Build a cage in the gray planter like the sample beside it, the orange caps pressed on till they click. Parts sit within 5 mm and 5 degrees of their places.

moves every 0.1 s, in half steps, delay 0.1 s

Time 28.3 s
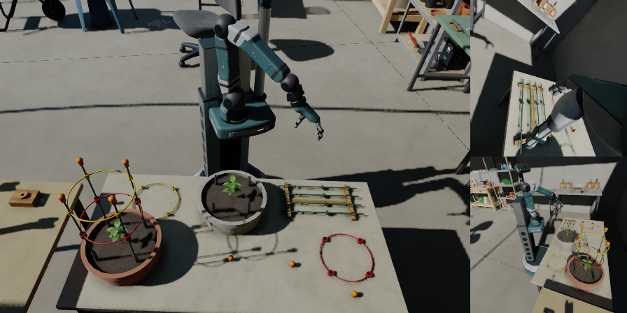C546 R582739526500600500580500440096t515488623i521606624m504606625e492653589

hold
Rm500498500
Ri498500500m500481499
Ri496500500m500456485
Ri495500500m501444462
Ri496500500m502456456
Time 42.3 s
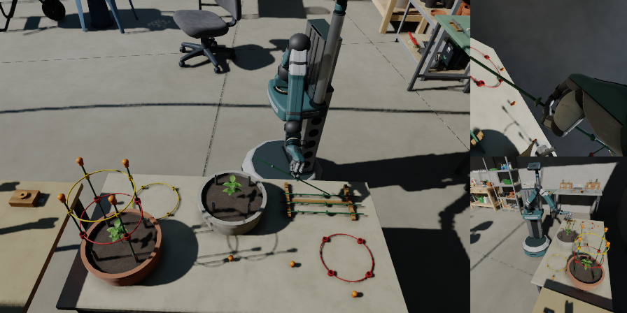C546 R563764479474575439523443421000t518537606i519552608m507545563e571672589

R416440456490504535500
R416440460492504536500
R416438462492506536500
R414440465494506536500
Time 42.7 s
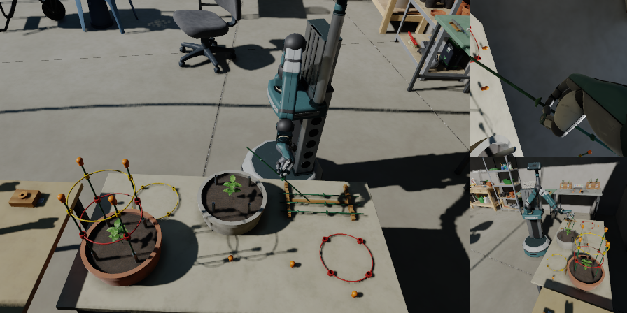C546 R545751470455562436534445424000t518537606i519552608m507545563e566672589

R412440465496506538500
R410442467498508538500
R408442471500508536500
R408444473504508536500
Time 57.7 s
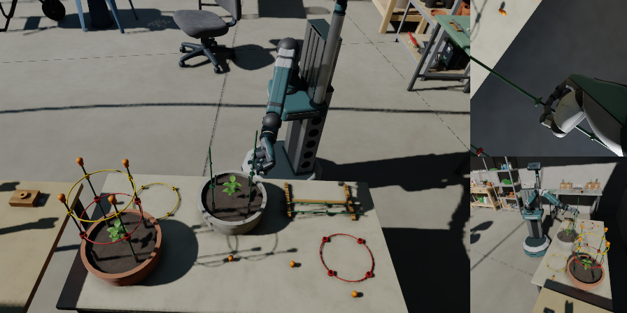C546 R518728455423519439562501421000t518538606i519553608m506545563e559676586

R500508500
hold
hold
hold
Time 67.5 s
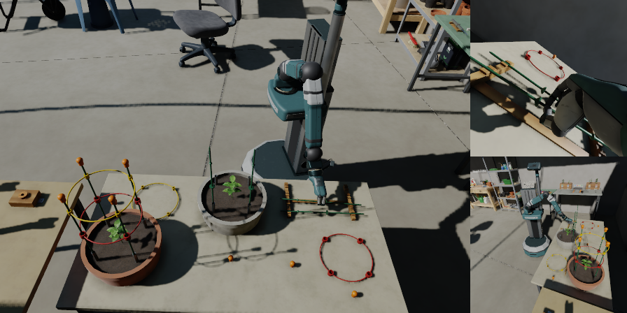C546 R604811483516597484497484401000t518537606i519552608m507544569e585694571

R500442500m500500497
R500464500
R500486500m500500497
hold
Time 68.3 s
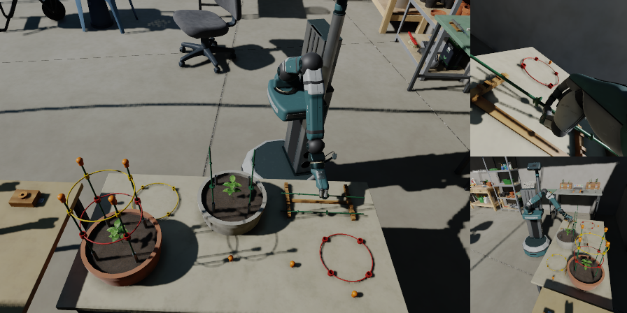C546 R602799483514598484498484401000t518537606i519552608m507544563e584685577

R421428526491488525500
R411436529492488528500
R410440533492490528500
R408442533492490530500
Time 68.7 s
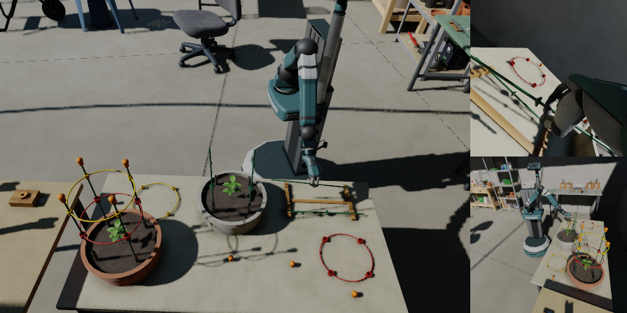C546 R587784488500598479508479403000t518537606i519552608m507545563e578674587

R406444533492490530500
R406444531492492530500
R404444531492494532500
R403444529494494532500
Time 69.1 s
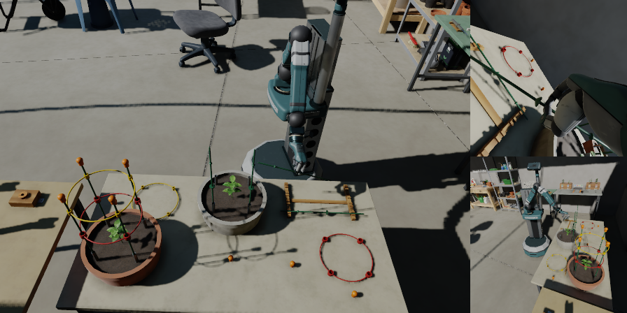C546 R568772494481594472519476405000t518537606i519552608m507545563e572665597

R403444529494496532500
R403444527492496534500
R403442523492496534500
R403444519494498534500
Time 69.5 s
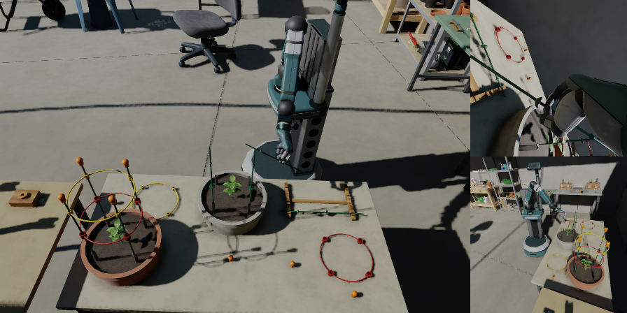C546 R548760500461585466529476407000t518537606i519552608m507545563e568660607

R403442517494500534500
R403442513492500536500
R402442509492500536500
R402442503494502536500
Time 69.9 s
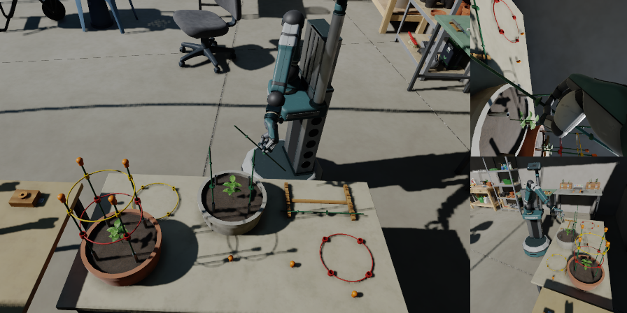C546 R528748503442572461535479409000t518537606i519552608m507545563e565657614

R402442499496502538500
R401440493496502538500
R403444487496502538500
R403446481496502538500
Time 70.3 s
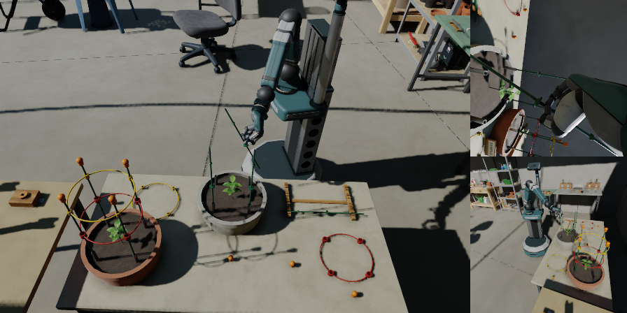C546 R508735503425552460539486409000t518537606i519552608m507545563e562657616

R403452475496504540500
R406466467496502538500
R416484464498502536500
R445508475499502524500
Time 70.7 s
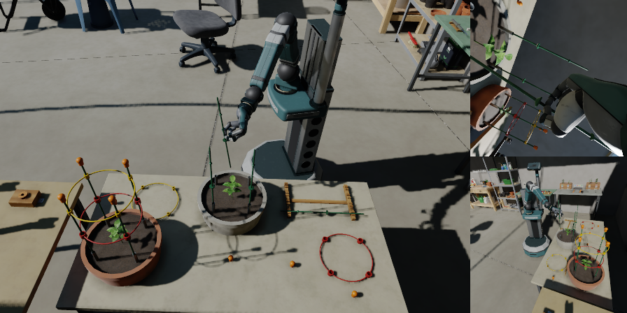C546 R489725498413529461540495408000t518537606i519552608m507545563e557660611

R475524489
R494526498
R500520500
R500514500
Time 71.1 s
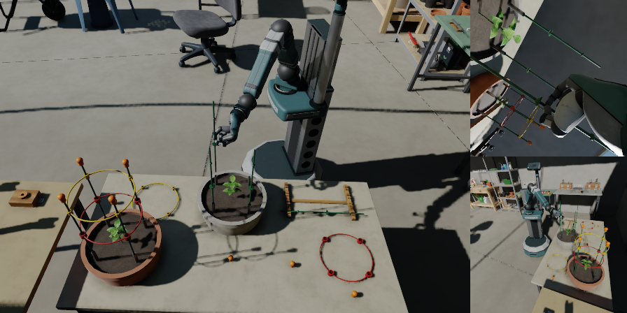C546 R481728495410520462539499408000t518537606i519552608m507545563e552664605

R502508500
hold
hold
R500500502
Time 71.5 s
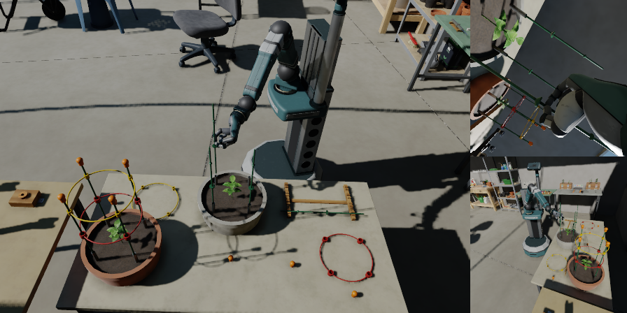C546 R481730494410520461539499408000t518537606i519552608m507545563e552665604

hold
hold
hold
R498510500
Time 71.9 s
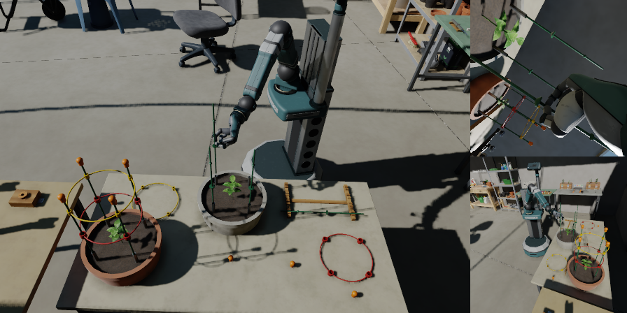C546 R481730495410520462539499408000t518537606i519552608m507545563e552665604

R498522500
R498528500
R500524502
R500518502
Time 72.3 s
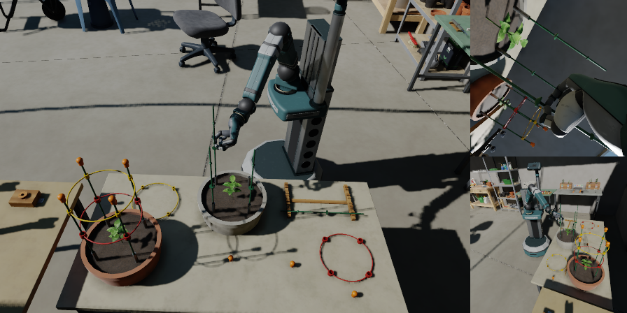C546 R481733495410520462539499408000t518537606i519552608m507545563e551666602

R500512502
hold
R500500500
hold
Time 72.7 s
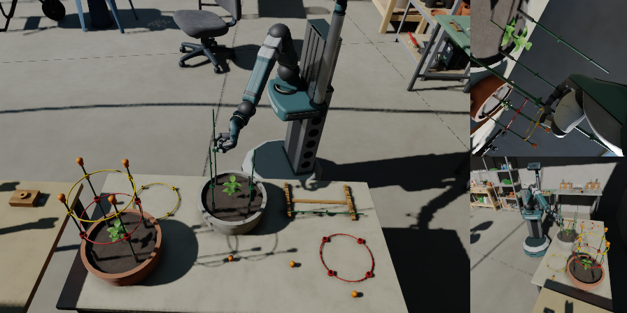C546 R481736495410520462539499408000t518537606i519552608m507545563e550667601

hold
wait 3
R500524500t501504499i501494496
R500548500
R498562500
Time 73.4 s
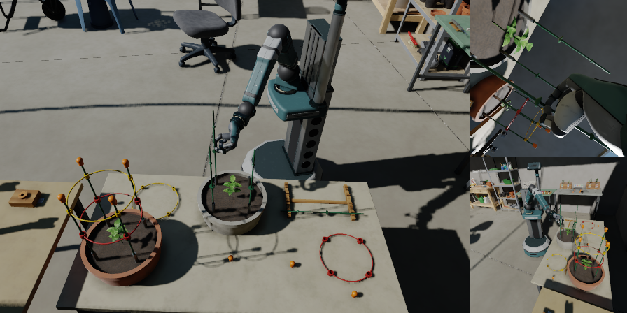C546 R481739495410520462539499408000t518537606i519552608m507545563e550668601

R498554500t501503499i501495497
R500534502t500501499i500498499
Rt500499500i500501500
Rt500497500i500503500
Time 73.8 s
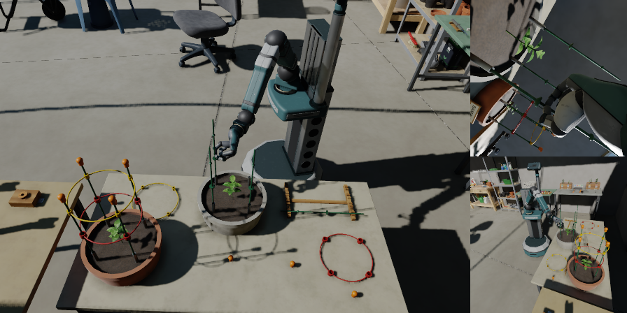C546 R481748495410520462539499408000t518537606i519553608m507545563e547672596

R500500500t500495500i499505500
Rt499490499i498515499m500499505
Rt499492501i498512499m500498507
Rt500495501m500498508
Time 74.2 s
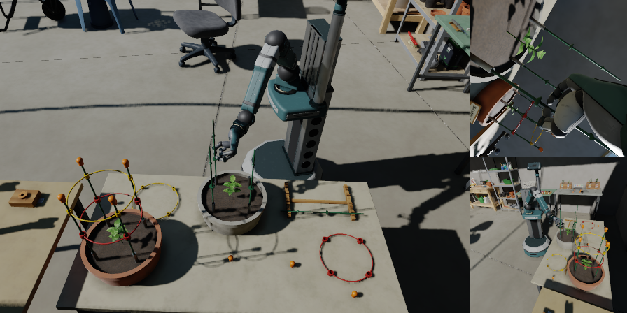C546 R481748495410520462539499408008t517530606i518562608m507544565e547672596

Rt500499501i500502500m499500506
Rm499501504
Rm500501503
Rm500500502
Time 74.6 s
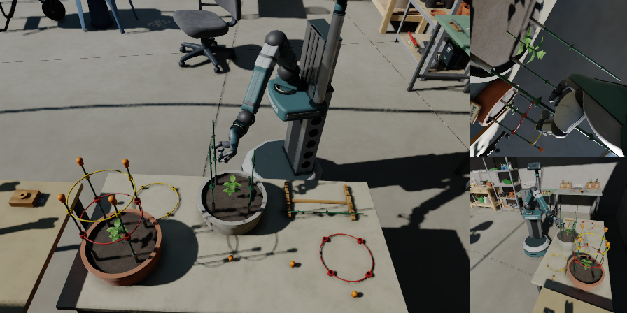C546 R481748495410520462539499408013t517527607i517567608m506544573e547672596

hold
hold
R523494511500498500500
R547490522500494500500
R566486529500492498500
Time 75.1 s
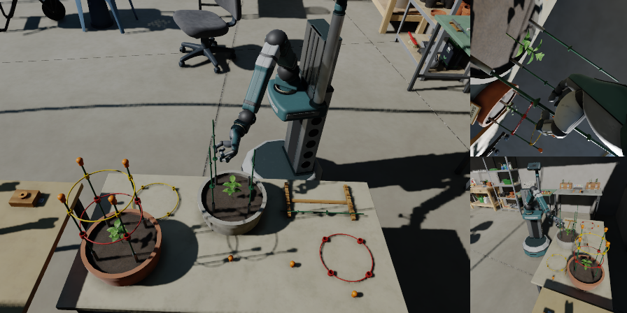C546 R484748496410520461540499408013t517527607i518567608m506543574e547671596

R571492524500492494500t500501500
R583506514497492484500t500503499i500498499m500500499
R596518503495490472500t500502500i500497500m500501500
R598528495494492464500t500502499i500498499m500500499
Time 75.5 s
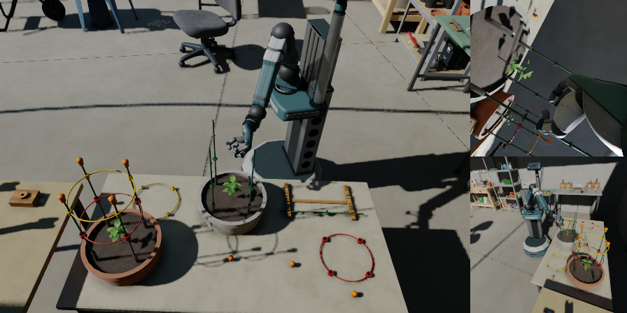C546 R499748500415526455545495411011t517529606i518566607m506543574e554666601

R594532489494492462500t500503499i500497499m500500498
R591536487494492462500t500499500i500499500m500500501
R591536483496494462500t500501500i500498500m500500499
R589536483498494462500t500499501i500500501m500500502
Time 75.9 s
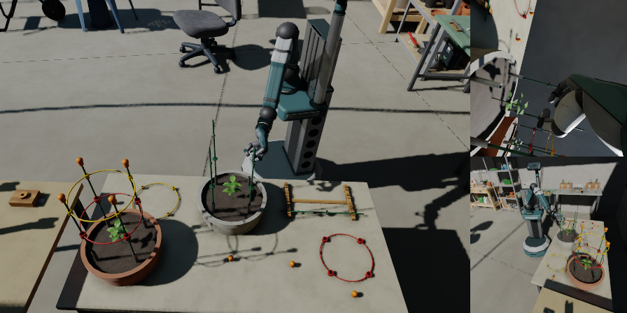C546 R519755497426545449546478414008t517530606i518564607m506543573e559665601

R587536483498496462500
R585538483498496462500
R587538481500496460500
R587540479502496460500
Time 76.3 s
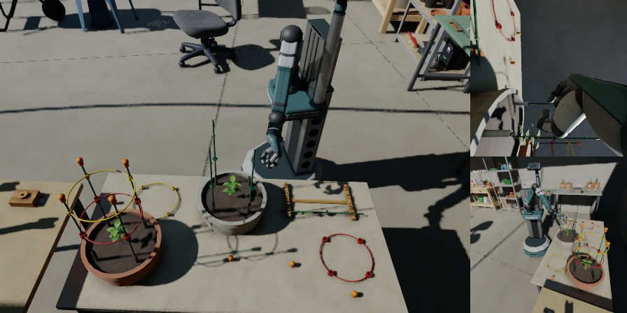C546 R537763493443562446541465416008t517530607i518564608m506543574e563667597

R587540479502498462500
R585540479504498462500
R587540479504500462500
R587544479504500462500
